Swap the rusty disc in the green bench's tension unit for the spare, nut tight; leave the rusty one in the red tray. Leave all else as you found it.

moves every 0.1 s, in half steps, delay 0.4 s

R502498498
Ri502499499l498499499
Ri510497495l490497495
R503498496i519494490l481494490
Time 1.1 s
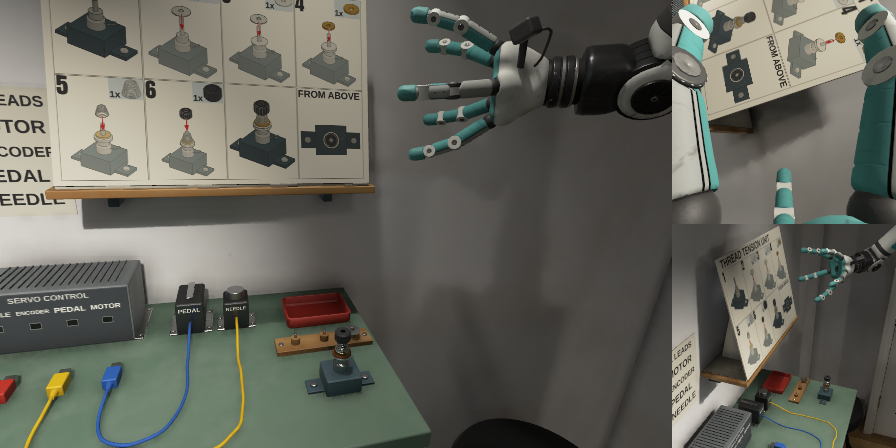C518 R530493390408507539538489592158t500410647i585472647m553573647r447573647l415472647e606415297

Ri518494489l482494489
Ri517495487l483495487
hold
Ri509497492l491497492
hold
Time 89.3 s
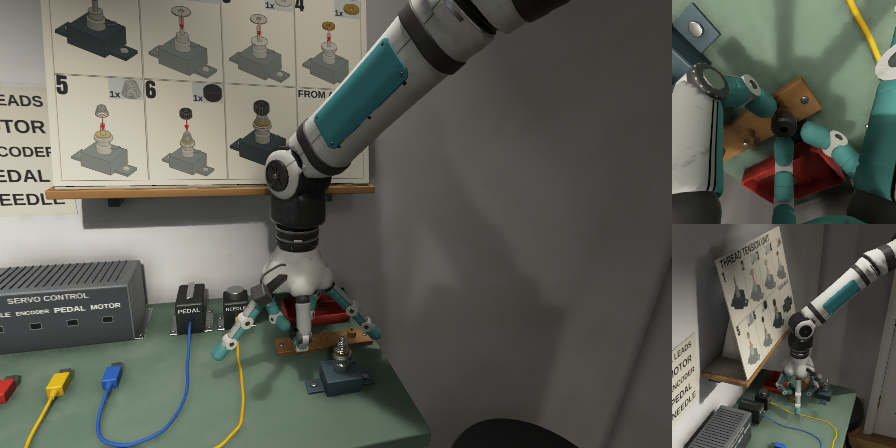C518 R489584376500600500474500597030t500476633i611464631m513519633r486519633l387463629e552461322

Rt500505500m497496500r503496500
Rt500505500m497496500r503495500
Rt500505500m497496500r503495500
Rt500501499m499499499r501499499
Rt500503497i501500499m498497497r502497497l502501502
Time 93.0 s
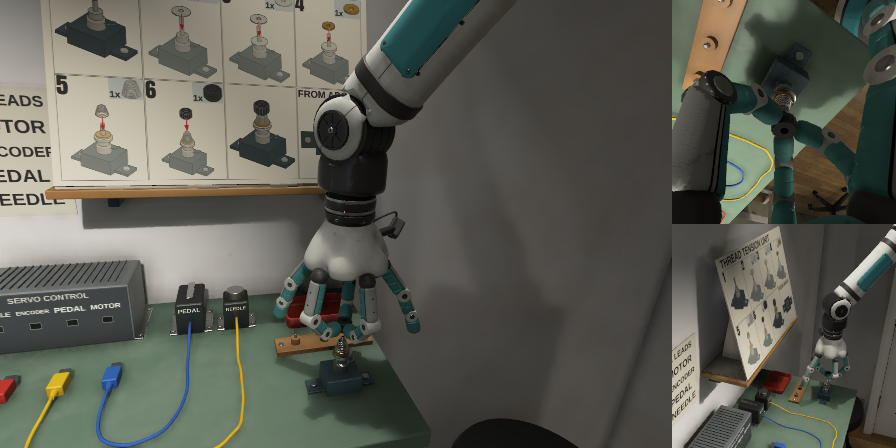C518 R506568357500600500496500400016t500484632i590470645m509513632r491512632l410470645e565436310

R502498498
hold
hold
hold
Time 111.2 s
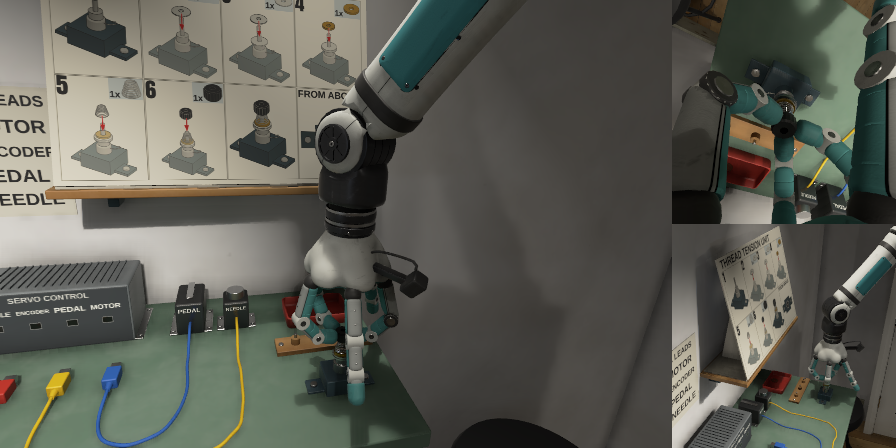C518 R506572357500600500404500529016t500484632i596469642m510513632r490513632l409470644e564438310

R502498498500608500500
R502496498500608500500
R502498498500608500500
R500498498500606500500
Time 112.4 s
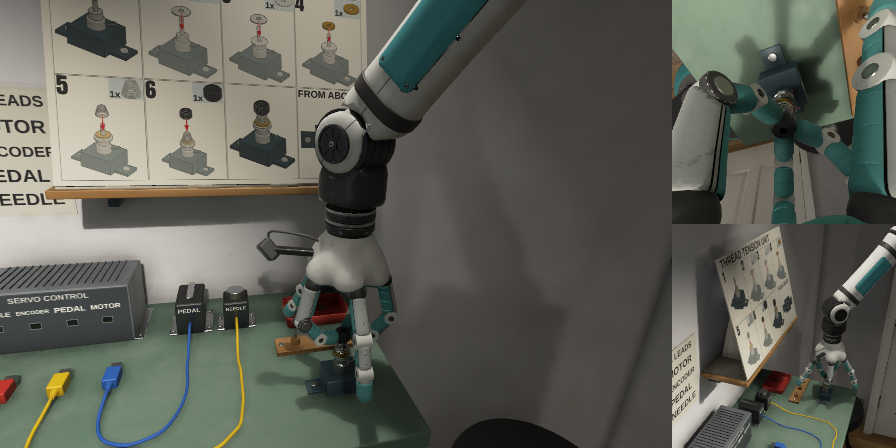C518 R506572357500600500590500544016t500484632i595469643m510513632r490513632l410471645e564438311

R500496498500530500500
hold
hold
Rt500503498i503499498m498497498r502497498
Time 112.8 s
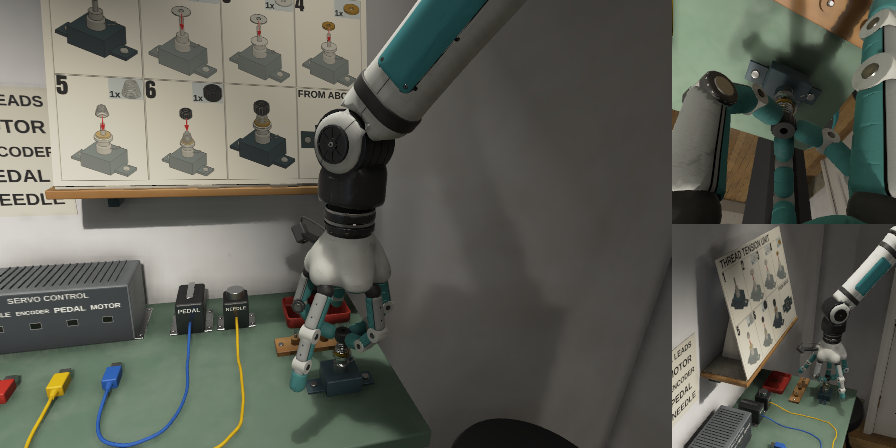C518 R506572357500600500594500467016t500484632i595469643m510513632r490513633l410471645e564438311

R502498498500498500500t500501500i501500500m500499500r500499500
R502498498500496500500t500499500m500501500r500501500
R502498498500494500500m500501500
R502498498500484500500t500499499m501501499r500501499
R502498498500470500500t500499499i499500501r499501499
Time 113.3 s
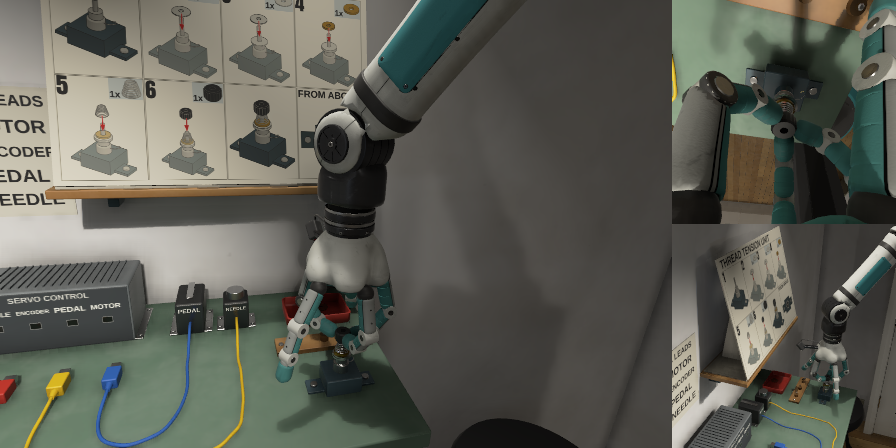C518 R506572357500600500589500454016t500484632i595469643m510513633r490513633l410471645e564438311

R502498498500438500500t500498500i503499498m502502500r499502500l496499498
R503498496500408500500t500498500m501501500r499501500
R501498496500396500500i506498496l492497496
R500498498500394502500i511496492l487496492
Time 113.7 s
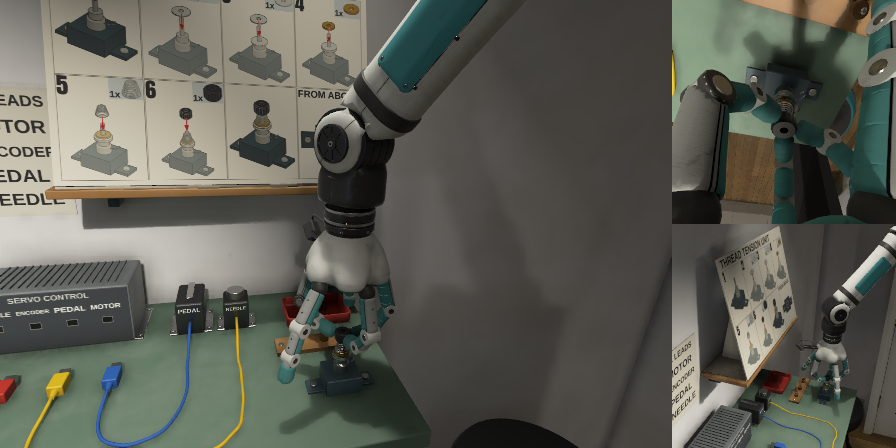C518 R506572357500600500592500460020t500483633i595469643m510515633r489515633l410471645e564438311

R502498498500392502500i509497493l487496491
R502498498500392500500i511497491l490497492
R502498498500392500500i508497493l491497493
R502498498500392500500i507498494l493498494
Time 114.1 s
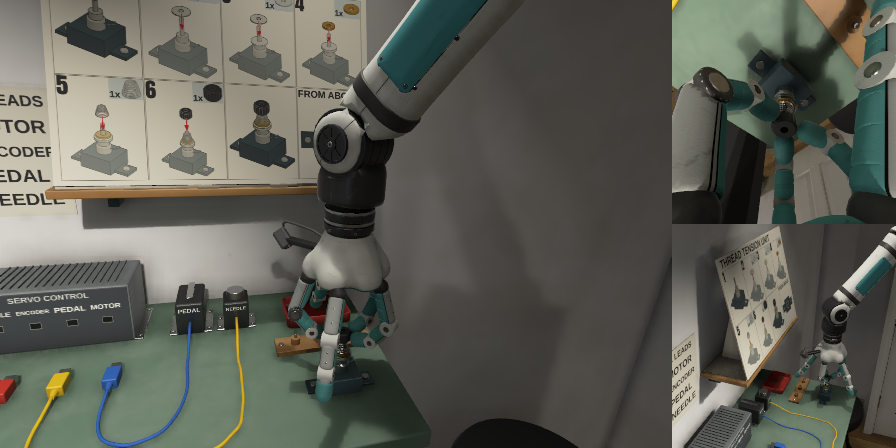C518 R506572357501600500598499518023t500480632i597469642m512516632r488516633l406470643e563438310

R502498498500392502500l496498496
R500498498500394502500l498499498
R502498498500394500500
R502498498500392500500
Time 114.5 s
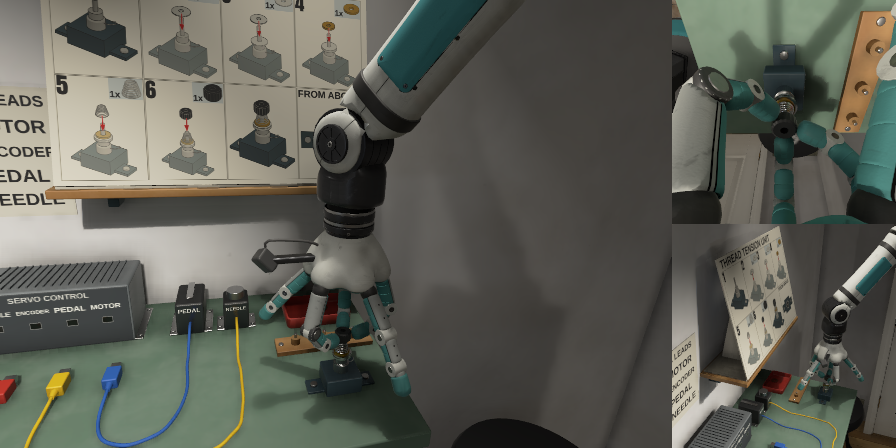C518 R506572357500600500555500584023t500480632i609465633m512516632r488516633l392465633e563438310

R500498498500392500500
R502498500500392500500
R502498498500392500500
R502498498500394500500
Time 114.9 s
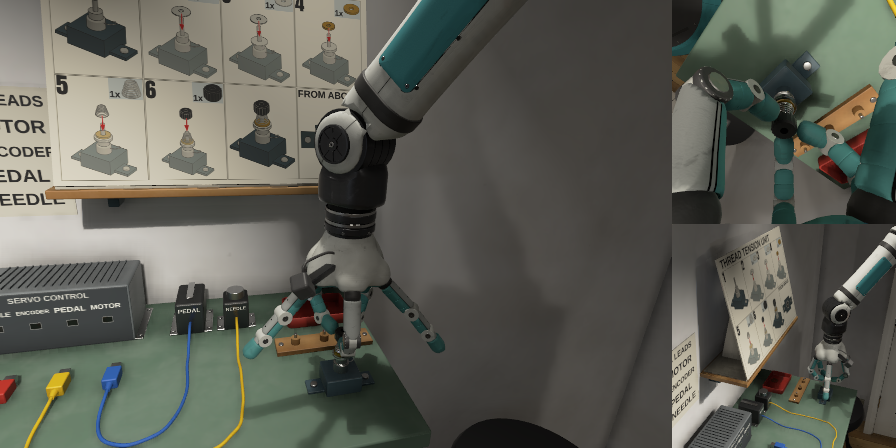C518 R506572357500600500479500598023t500480632i612464630m512516632r488516633l387463629e564438310

R500498498500394500500
R500498498500392500500
R502498498500392502500
R502498498500394502500
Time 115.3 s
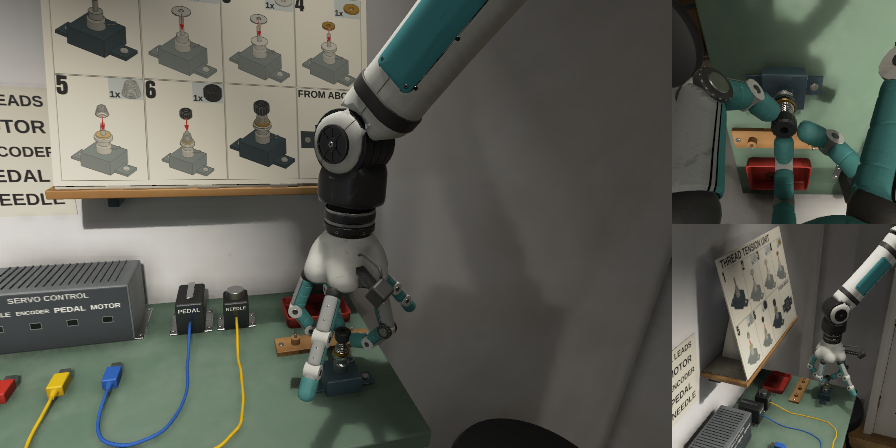C518 R506572357500600500415500552023t500480632i612464630m512516632r488516633l387463629e564438311

R502496498500394500500
R502498498500392500500
R502498498500392500500
R502498498500392500500
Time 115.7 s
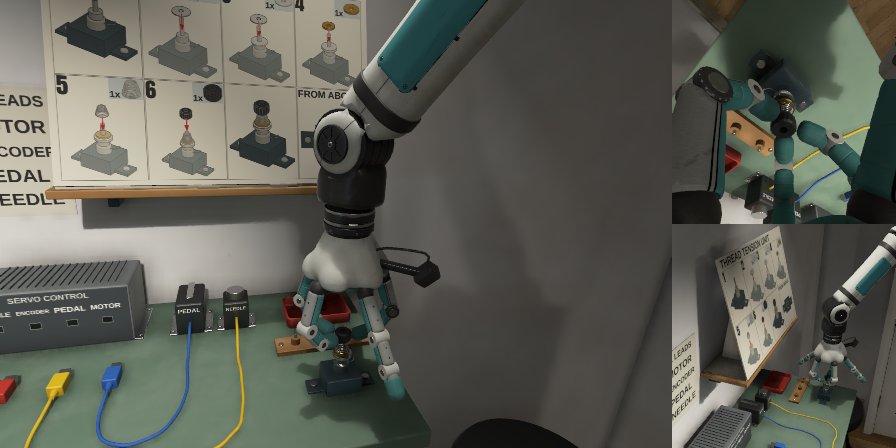C518 R506572357500600500403500475023t500480632i612464630m512516632r488516633l387463629e564438311

R500498498500392500500
R502498498500394502500
R502498498500394502500
R502498498500392500500
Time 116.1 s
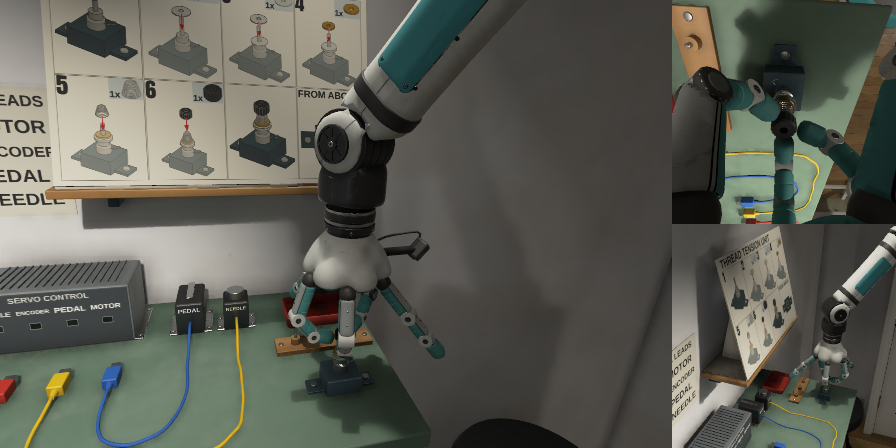C518 R506572357500600500450500413023t500480632i612464630m512516632r488516633l387463629e564438311

R500498498502412500500
R502498498500456502500
R503498496500488500500
R502498498
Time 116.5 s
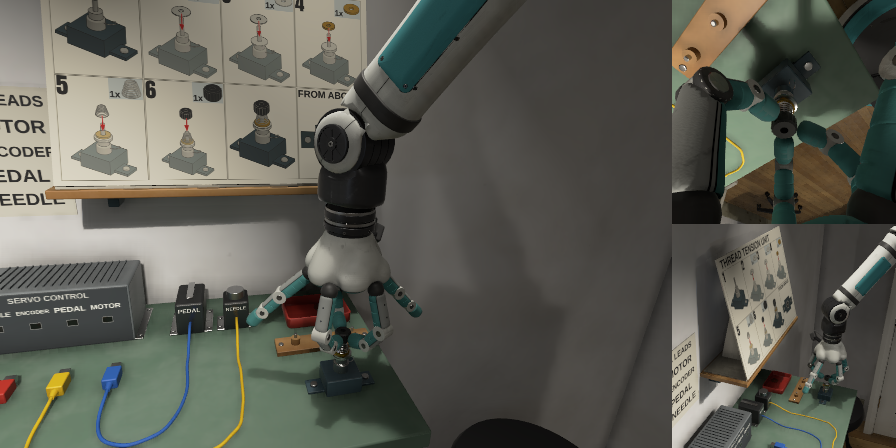C518 R506572357500600499527499404023t500480632i612464630m512516632r488516633l387463629e564438311

hold
Rt500503500m498498500r502497500
R502498498500502502500t500505500m497496500r503496500
R502498498500508502500r503496500
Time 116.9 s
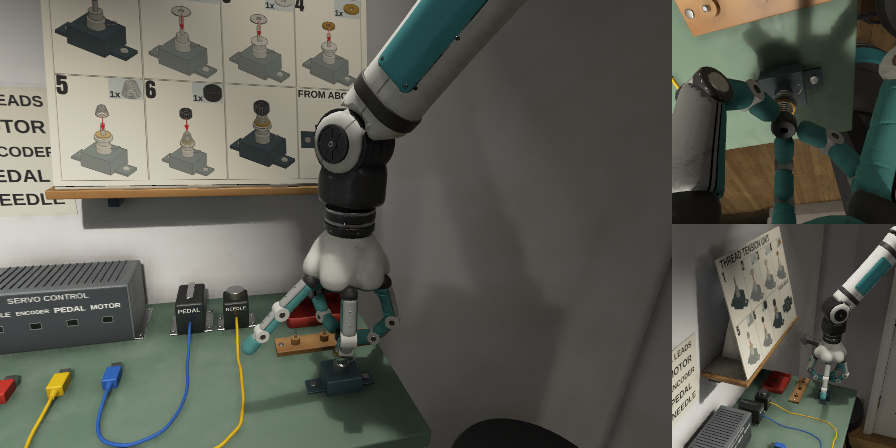C518 R506572357500600500563500422023t500480632i612464630m512516632r488516633l387463629e564438311

R502496498500522500500t500499500m499500500r501499500
R502498498500546500500t500502498i499500500m499499498r502498498l502501501
R500498498500576500500t500504496i497501503m497497496r503496496l506502505
R502498498500598500500t500506496i494502505m496496496r503495496l506502505
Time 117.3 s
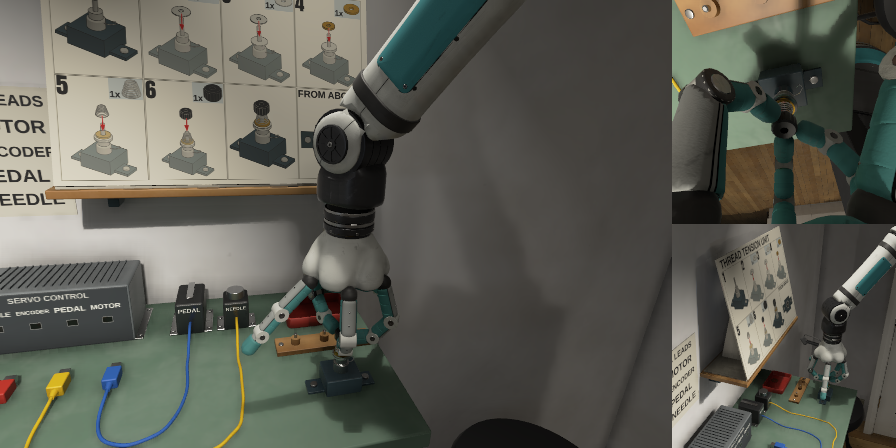C518 R506572357500600500563500422019t500483632i612464630m511514633r490514633l387463629e564438311

R502498498500606498500i494502505m497496497l506502505
R502496498500608498500i494502505m497496497l506502505
R500496498500608500500i494502505l506502504
R502496498502608500500i494502504l506502504
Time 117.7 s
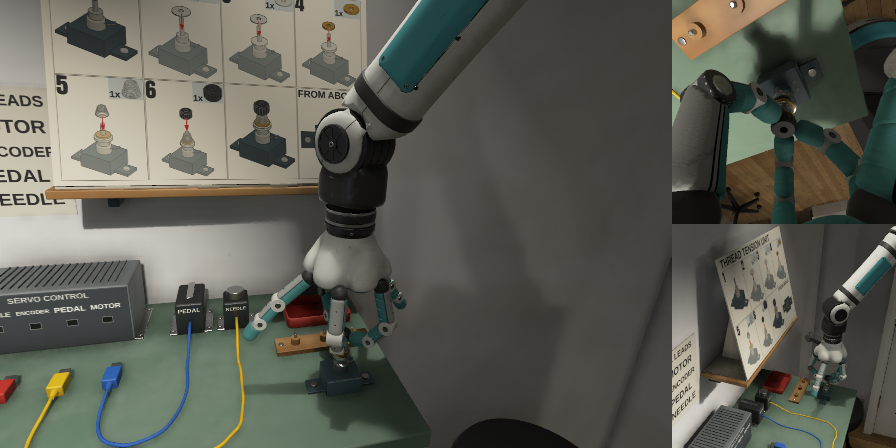C518 R506572357500600500533500406017t500483632i611464631m510514632r490513633l390464631e564438311

R502496498502606500500i494502504r503496496l506502504
R502496498500606500500i495501503l507502504
R502496498500608500500i494502504l507502504
R502498498500608500500l506502504
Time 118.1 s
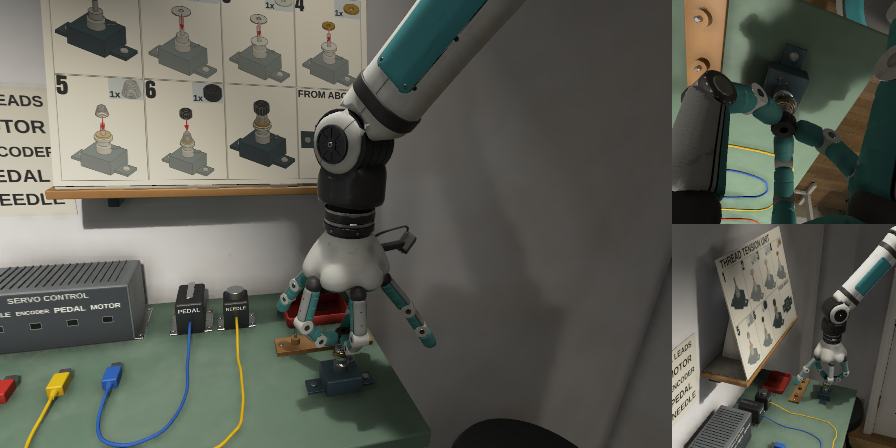C518 R506572357500600499456500410016t500484632i604466637m510513632r490513633l397467637e564438311

R500496498500608500500l505502503
R502496498500608500500
R502498498500606500500
R502496498500606500500
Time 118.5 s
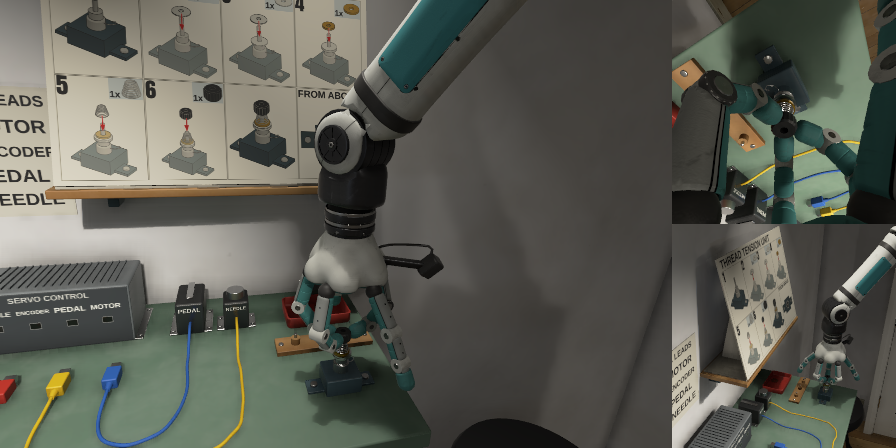C518 R506572357500600500405500469016t500484632i597468641m510513632r490513632l405469642e564438311

R500496498500608500500
R500496498500608500500
R502496498500608500500
R502496498500608500500
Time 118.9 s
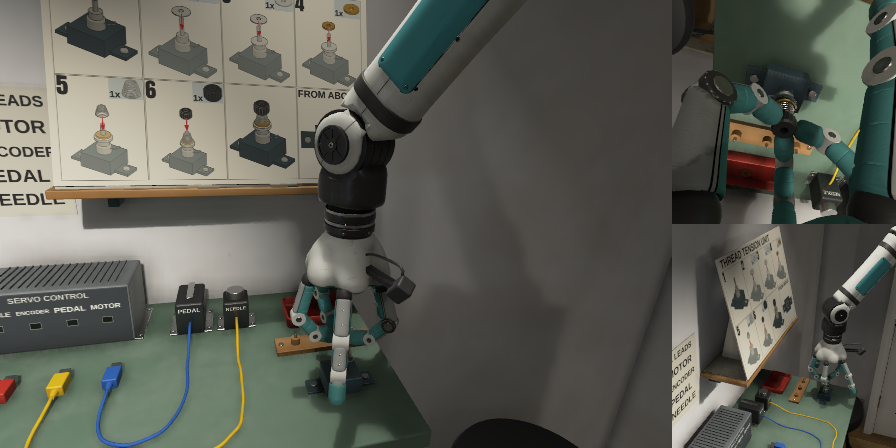C518 R506572357500600500412500547016t500484632i594470644m510513632r491513632l410471645e564438311

R500496498500608500500
R500496498502606500500
R502496498502606500500
R500496498500608500500
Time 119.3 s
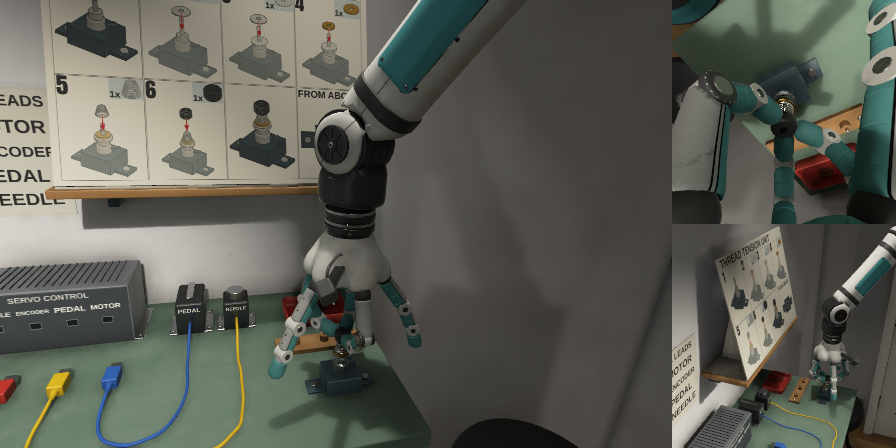C518 R506572357500600500472500596016t500484632i594470644m510513632r490513632l410471645e564438311

R500496498500608500500
R502496498500608500500
R502496498500608500500
R500498498500608500500
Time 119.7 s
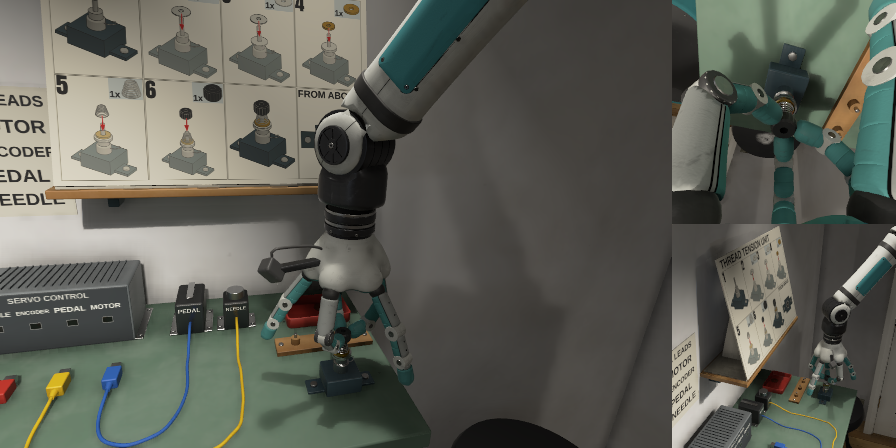C518 R506572357500600500549500587016t500484632i594470644m510513632r490513632l410471645e564438311

R500498498500606498500
R500496498500604498500
R502496498500572500500
hold
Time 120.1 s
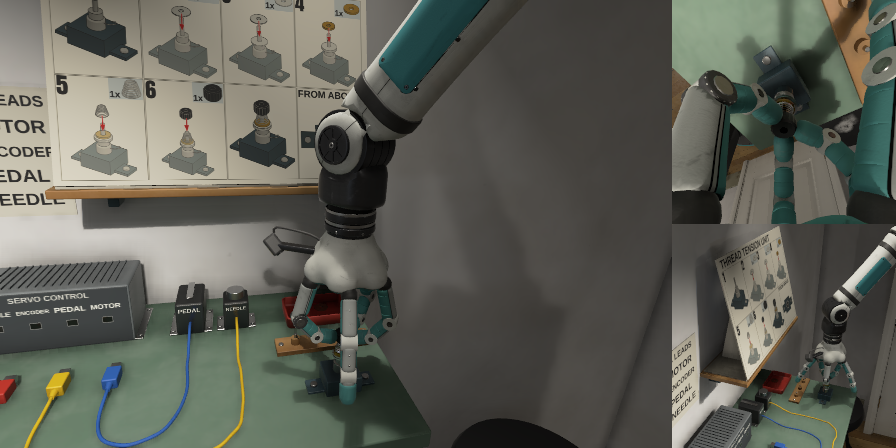C518 R506572357500600500597500525016t500484632i594470644m510513632r490513632l410471645e564438311

R502496498500506500500
hold
hold
hold
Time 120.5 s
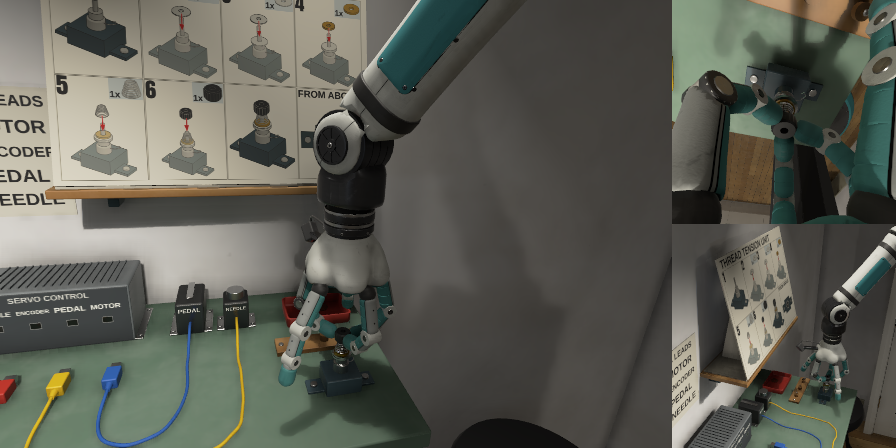C518 R506572357500600500590500457016t500484632i594470644m510513632r490513632l410471645e563438311

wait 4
R502496498502498500500t500503498m498498498r502497498
Rt500501500m500499500r500499500
R502496498500498500500t500499500m501500500r500501500
R502496498500496500500m501501500
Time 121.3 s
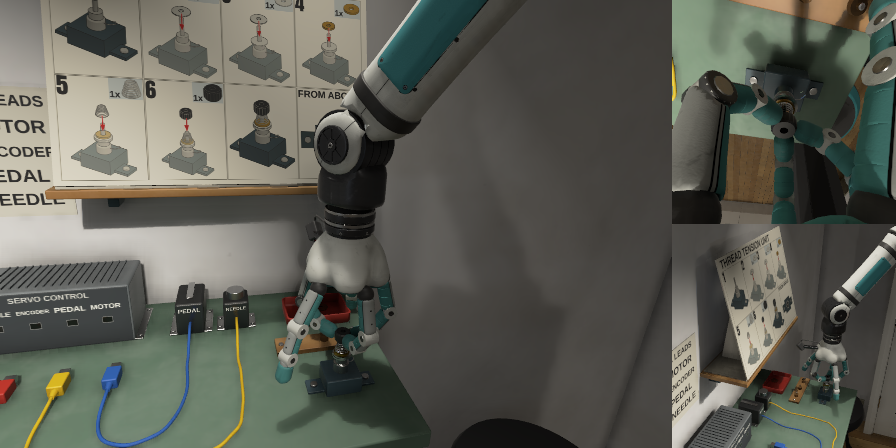C518 R506572357500600500589500454016t500484632i594470644m510513632r490513632l410471645e563438311

R502498498500484500500t500499499r500501499
R500498498500468500500t500499499m501501499r499501499
R500498498500438500500t500499499
R502498498500410500500
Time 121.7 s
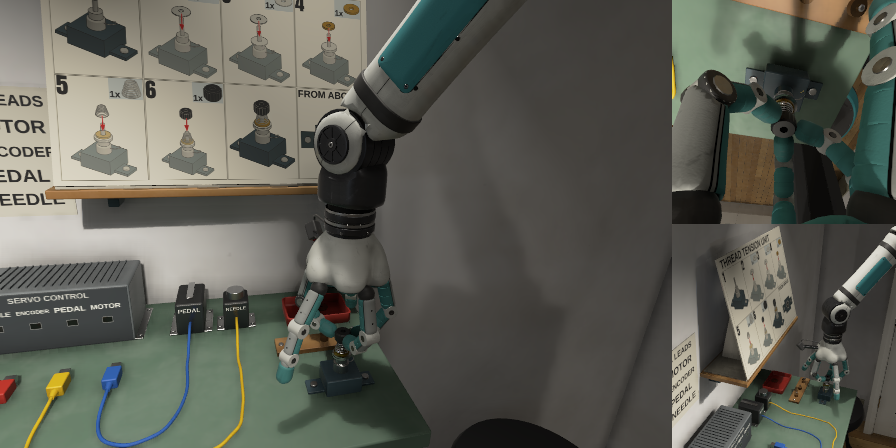C518 R506572357500600500590500455018t500483633i594470644m510514633r490514633l410471645e564438311

R502498498500396500500t500499500i503499498m500501500r500501500l496499498
R502498498500392502500t500499501i510497493m500501501l488496493
R502498498500392502500i511496493l487496492
R502498498500392500500i511496492l487496491
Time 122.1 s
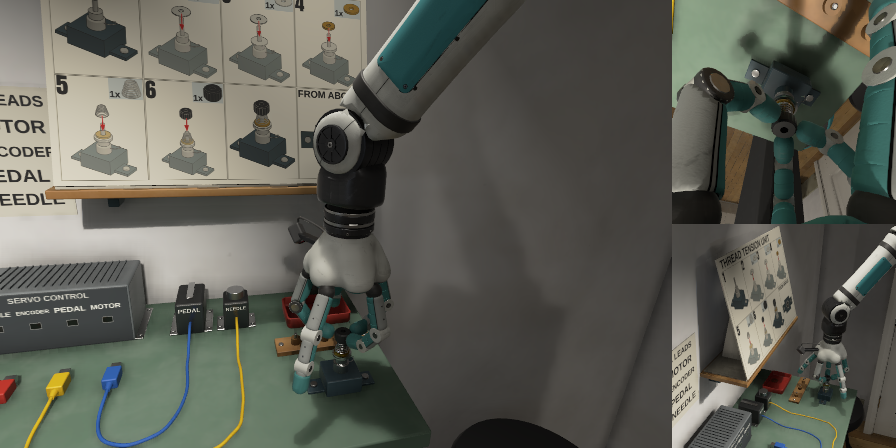C518 R506572357500600500599500489021t500481632i594470644m511515632r489515632l410471645e563438310

R500496498500392500500i510496492r499500500l489496492
R500498498500392500500i507497493l492497493
R502498498500394500500l495498495
R502498498500394500500i503499497l498499498
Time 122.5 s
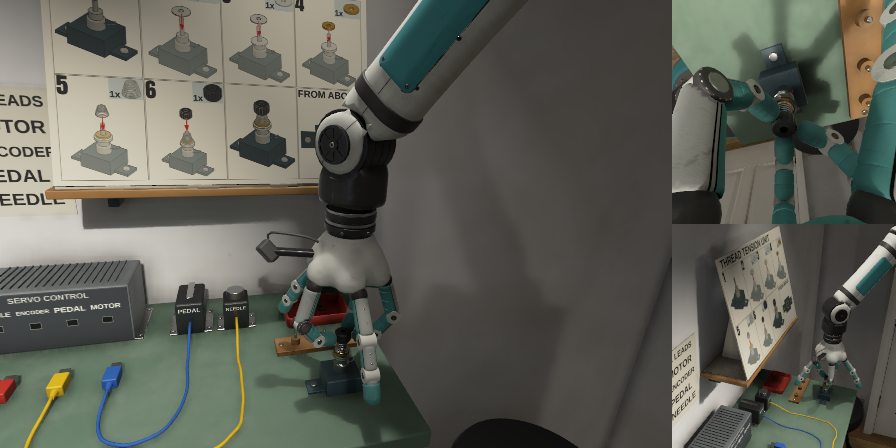C518 R506572357500600500577500563023t500480632i603467637m512516632r489516632l399467638e564438310

R502498498500392500500i502500498l498499498
R502498498500392500500
R502498498500394500500i504499496l497499497
R502498498500394500500i504499496
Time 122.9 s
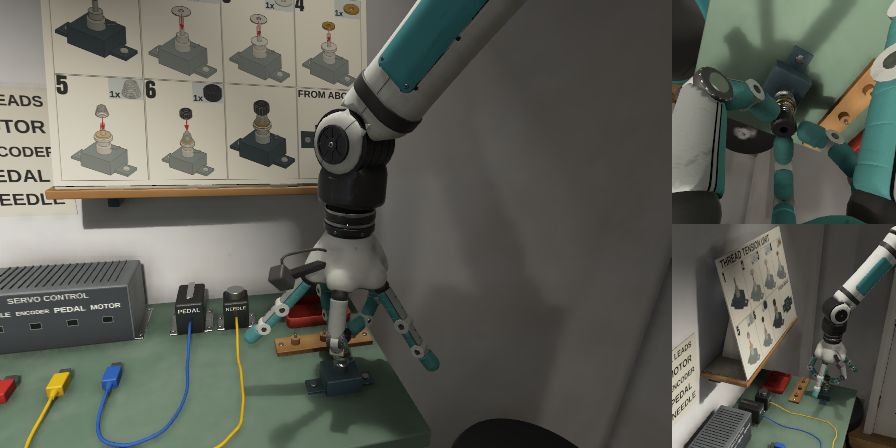C518 R506572357500600500518500598023t500480632i609464632m512516633r488516632l391465632e564438310

R500498498500392500500i506498494
R500498498500392500500i504499496l497499497
R502498498500392500500
R502498498500392500500
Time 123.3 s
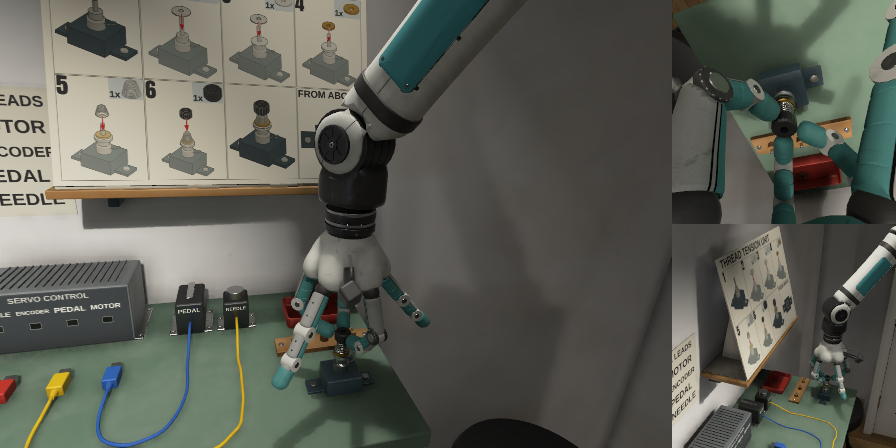C518 R506572357500600500434500575023t500480632i609465633m512516633r488516632l390464632e564438310

R502496498500394500500
R500498498500394500500
R502498498500392500500
R502498498500392500500
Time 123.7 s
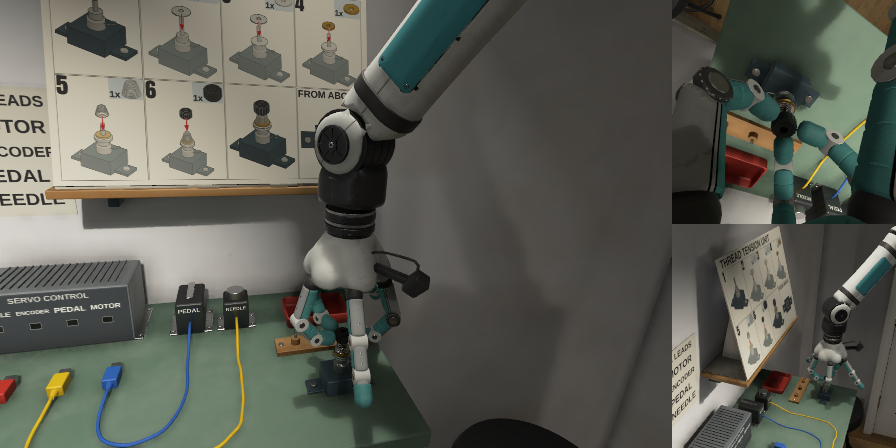C518 R506572357500600500400500505023t500480632i609465633m512516633r488516632l389464631e564438310

R502498498500394500500
R500498498500394500500
R502498498500392500500
R502498498500392502500
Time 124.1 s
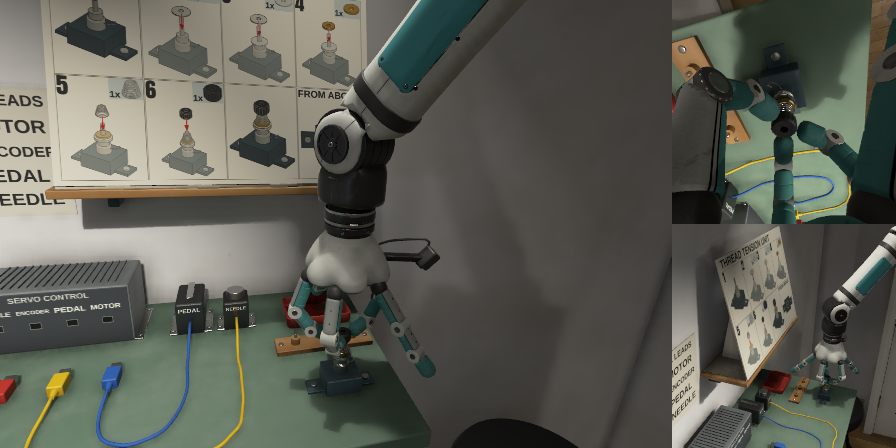C518 R506572357500600500427500432023t500480632i609465633m512516633r488516632l389464631e564438311

R502498498500392502500
R502498498500392500500
R502498498500414500500
R500498498500456500500
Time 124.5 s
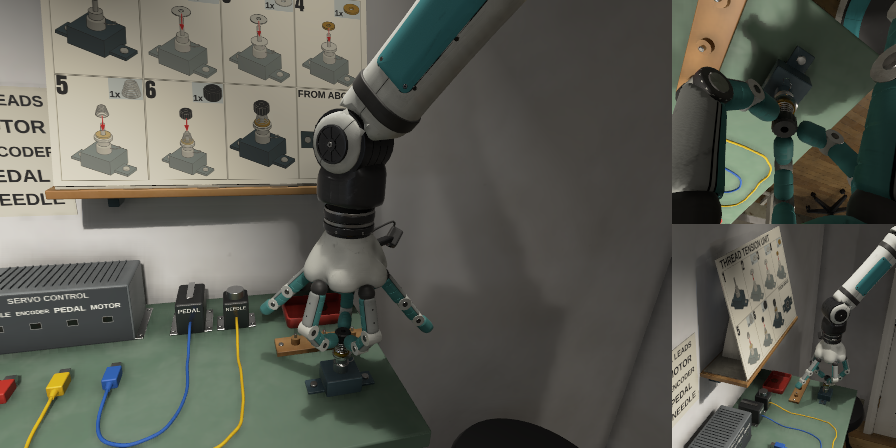C518 R506572357500600500498500400023t500480632i609465633m512516633r488516632l389464631e563438311

hold
hold
R502498498500500500500
hold
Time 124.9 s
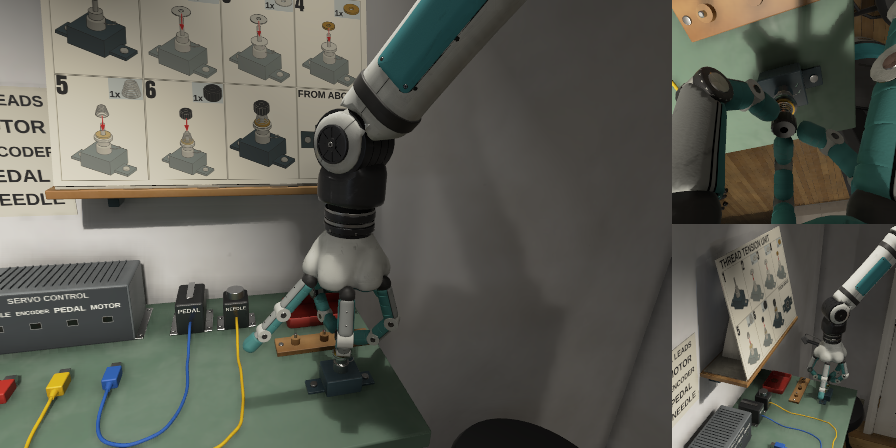C518 R506572357500600500561500421023t500480632i609465633m512516633r488516632l389464631e564438311

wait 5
Rt500503500m498498500r502498500
R502500498500504500500t500505500m497496500r503497500
R502500498500516500500t500505500m497496500r503497500
R502498498500534500500t500500501m500500499r501498500
R502498498500564500500t500503497i503499497m498497497r501498498l499500499
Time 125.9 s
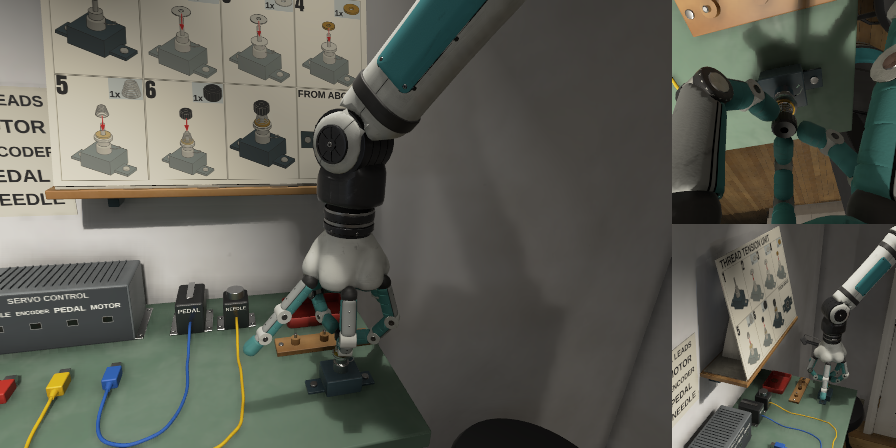C518 R506572357500600500563500422023t500480632i609465633m512516633r488516632l389464631e563438311

R502500498500590500500t500506494i500499500m496494495r503495495l502501502
R502498498502602500500t500509493i497501503m494492494r505493494l505502504
R500498498502604500500i495502504l507502505
R500498498500606500500i494502505l506502505
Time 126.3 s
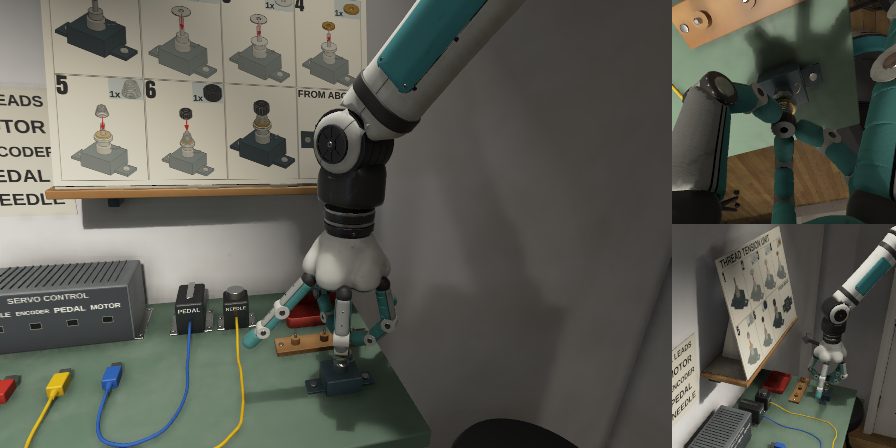C518 R506572357500600500547499412018t500483633i609465633m510514633r490514633l389464631e563438311

R500496498500606500500i495502504l506502504
R502496498500604500500i495501504l506502504
R502498498500604500500
R502498498500606500500i498500501l506502504
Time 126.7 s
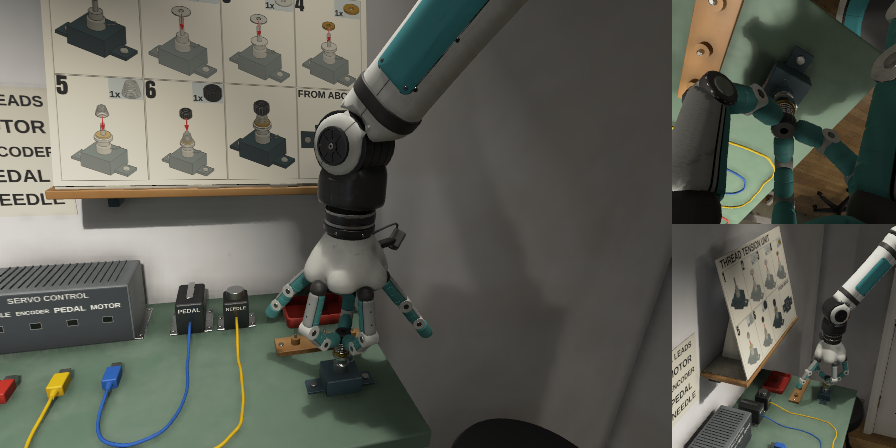C518 R506572357500600500474500403016t500484632i605466636m510513632r490513631l396466636e563438311

R500496498500606500500l506502504
R500496498500604500500i499501500
R502498498500604500500i497501502l502501501
R502498498500606500500i496502502
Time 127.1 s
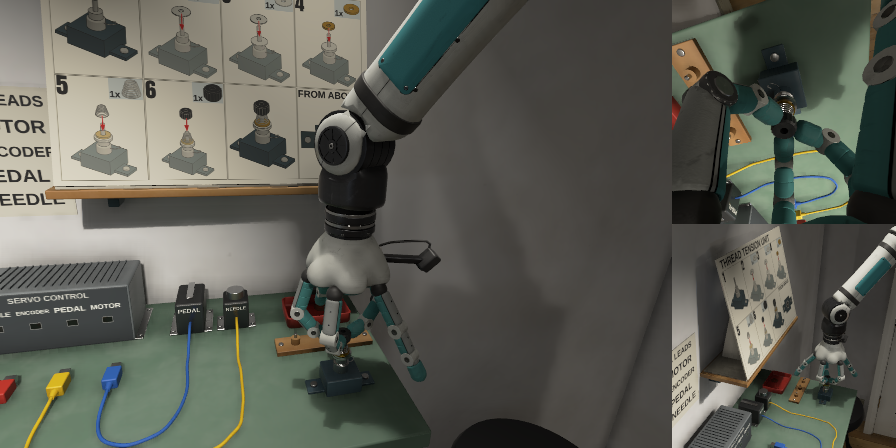C518 R506572357500600500414500450016t500484632i600467640m510513632r491513632l401468640e564438311

R502498498500606500500i495502503m495494495
R500496498500606500500i497501502l501500500
R500496498500606500500i497501502m494494495l502500501
R500498498500606500500
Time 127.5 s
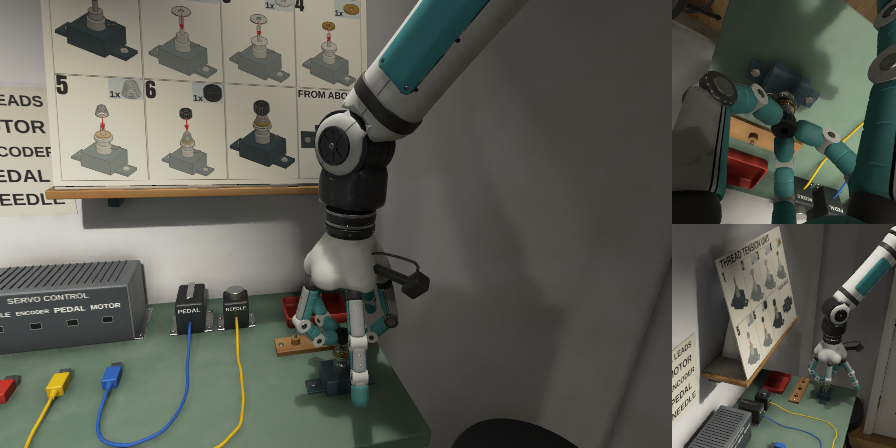C518 R506572357500600500403500525016t500484632i598468641m510513632r491513631l407470644e564438311

R502498498500604500500i499500500m493495495r502493496l502501501
R502498498500604500500
R500498498500606498500
R500498498500606498500t500507495i498501501m492497495r500492496l501500500
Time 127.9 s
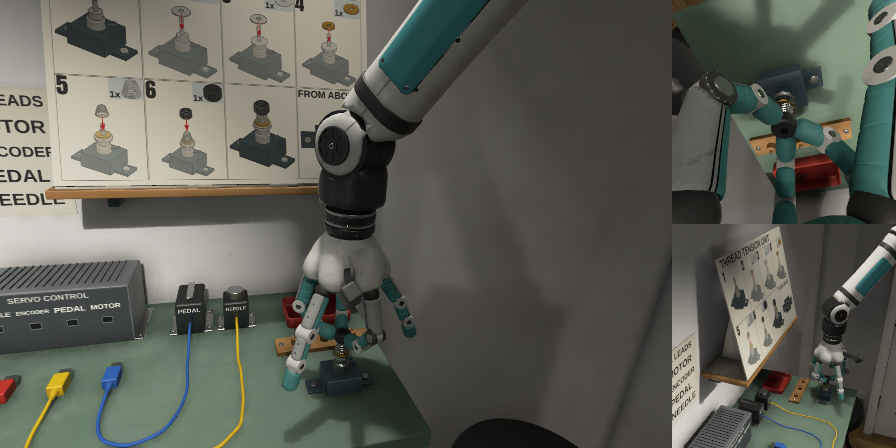C518 R506572357500600500450500586016t500484632i593470644m511512632r492514632l408470644e564438311

R502498498500600500500t500508494m491497495r500491495l501500500
R505498497500564500500m491498495r500489494
R505498497500524500500r499489494
Ri499500500
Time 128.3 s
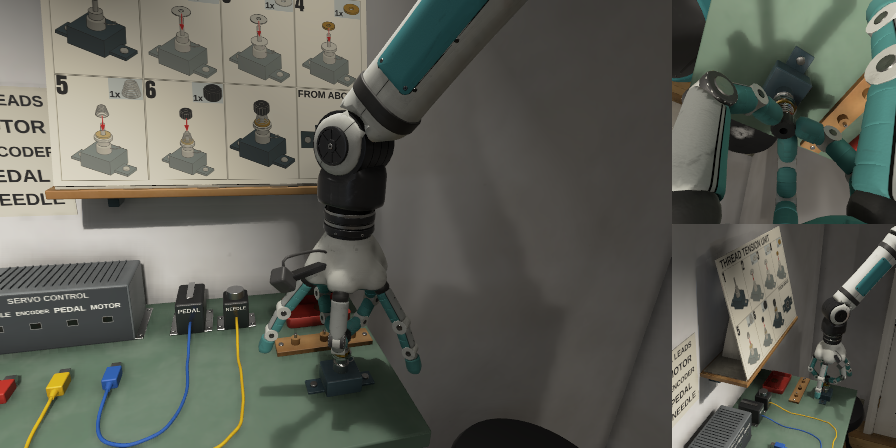C518 R506572357500600500525500597016t500484632i592470644m512510632r493515632l410471645e563438311

hold
Rt500506496m495498497r499491496
Rt500502499m498500499r500497499
Rt500499500i501500500m500501500r500501500
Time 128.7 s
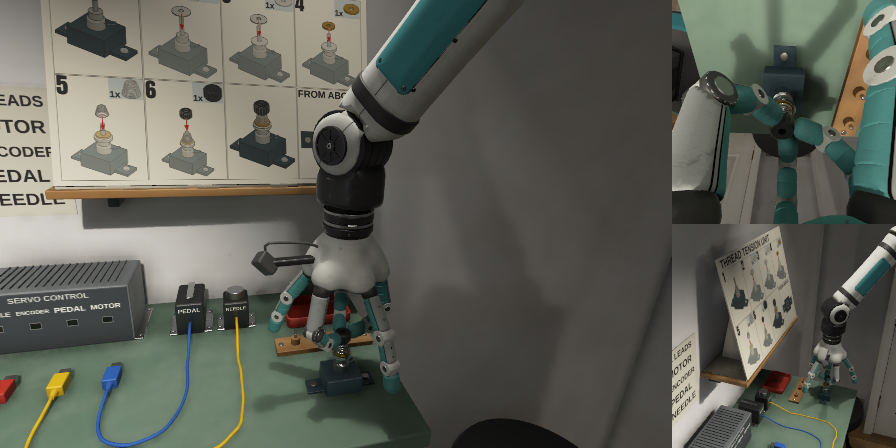C518 R506572357500600500559500581016t500484632i590471645m511510632r493515632l411471645e563438311

Rm500501500
R503496496t500499500r499501500
R502488498t500499500m500501500r499501500
R502478498t500497500m501503500r498502500
R502472498t500494500i507498496m503507499r495505500l492497496
R502470498502496502500t500491500i513496492m504510500r492506500l485495491
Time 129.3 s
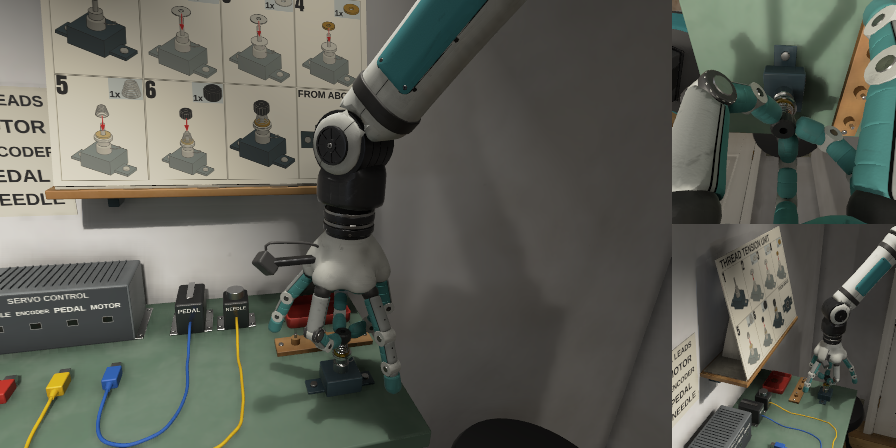C518 R506572357500600500559500581019t500483632i591471645m513511632r493517632l411471645e563438311

R500470498503480505500t500489500i516495489m505511500r491508500l484495490
R500466498507462507500t500489504i512496491m506510505r492508505l486496490
R503460496514454513500t500489508i510496492m506510509r492509509l490497492
R505456495519452518500t500490510m506509511r492509512
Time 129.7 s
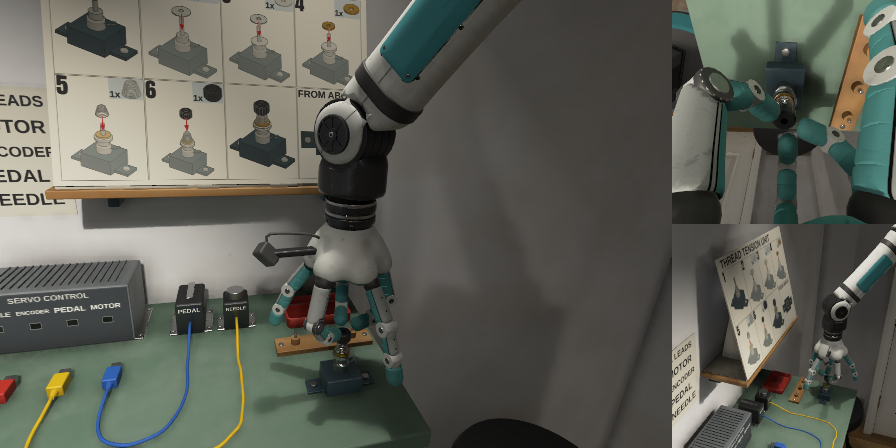C518 R506568357500600500559500581025t500480632i592470644m514514632r490519632l409470644e565436310

R505454493525452519500t500490510i504498496m506510510r493508509l496499497
R505454495529454519500t500491506m506508506r494507505l498499498
R505456493529454517500i501500499r497504502
R505460493530454513500
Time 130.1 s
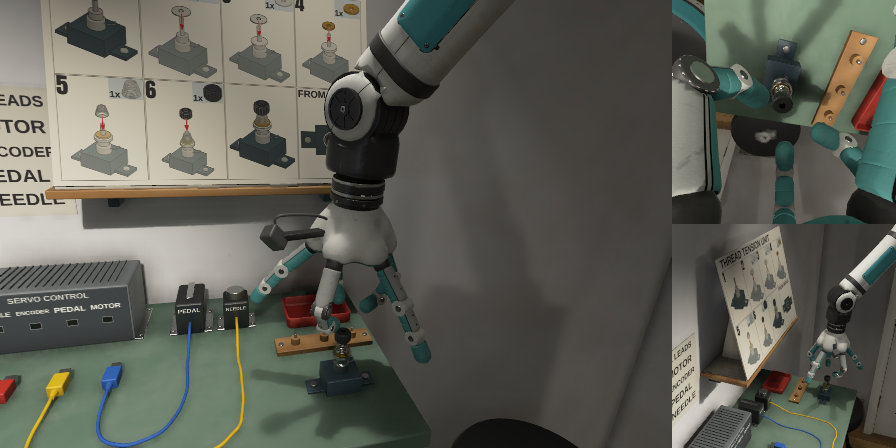C518 R506562357494600505539498592053t500466637i608465633m521527637r480528637l391465633e570431306

R505468495527456507500
R503478496522460502500t500499500
R503488496513474498500
hold
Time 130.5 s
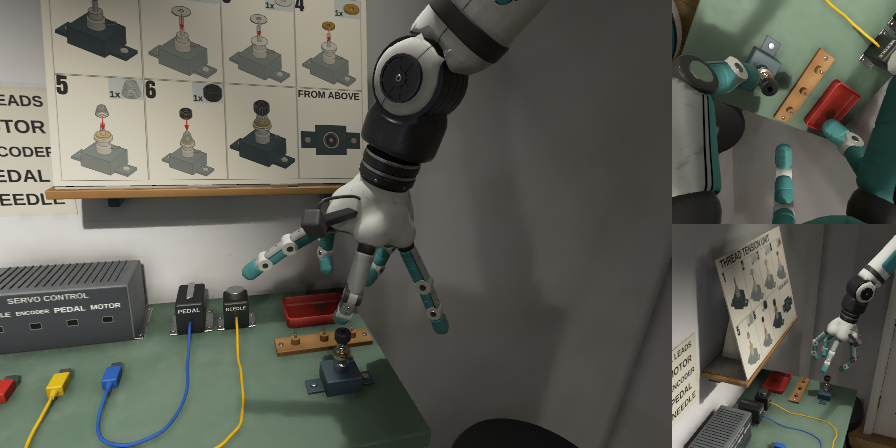C518 R506552356476595520506481598077t500454646i612463629m528538646r472538646l388464630e579422298

R502498498500500500500
hold
hold
hold
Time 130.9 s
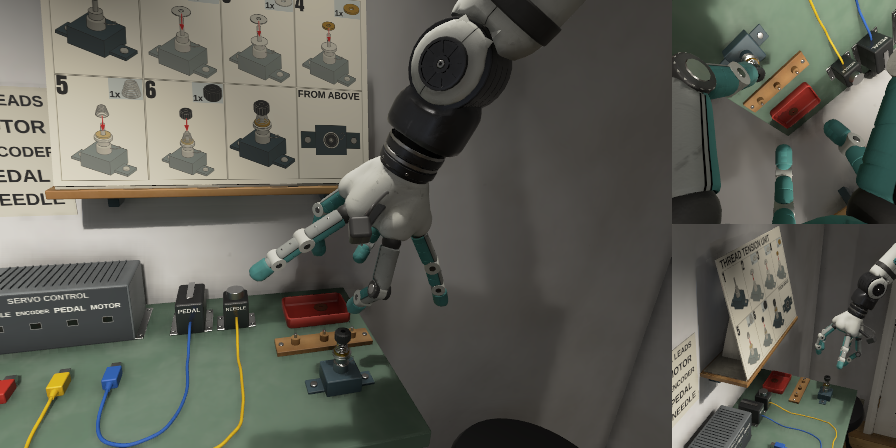C518 R506547356467591527479466592079t500453646i613463629m528538647r472538646l388463629e584419294

hold
hold
hold
hold
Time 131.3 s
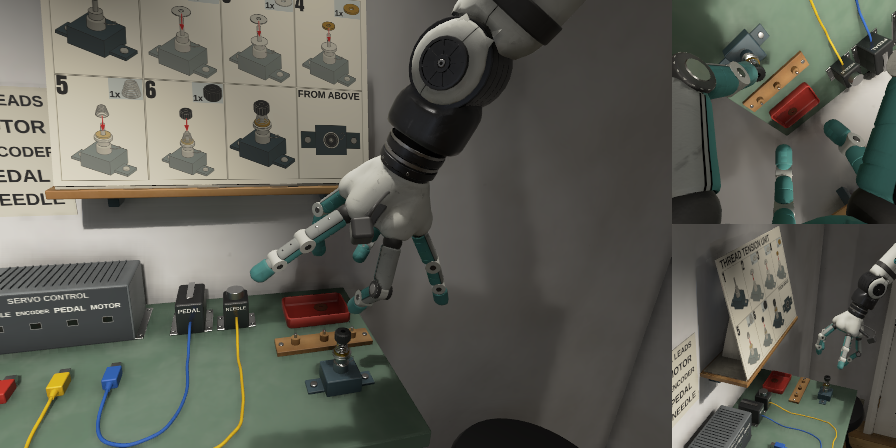C518 R506547356467591526479466592079t500453646i613463629m528538647r472538646l388463629e584419293

hold
hold
hold
hold
